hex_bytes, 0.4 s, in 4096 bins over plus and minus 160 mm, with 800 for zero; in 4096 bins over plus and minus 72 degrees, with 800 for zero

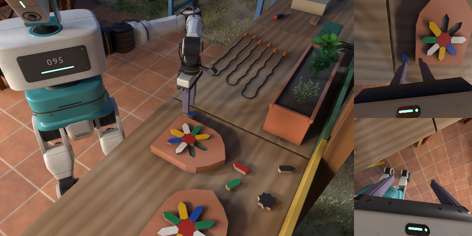R -532 466 495, 0 100 0, -92 0 -39, 128. L 56 715 801, 0 100 -1, -43 -1 -90, 40. Base. Camera 1620, 1 70 72, 100 -1 0

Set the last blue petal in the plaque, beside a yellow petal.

80080080080080080000080565491280580577DAFC800800800
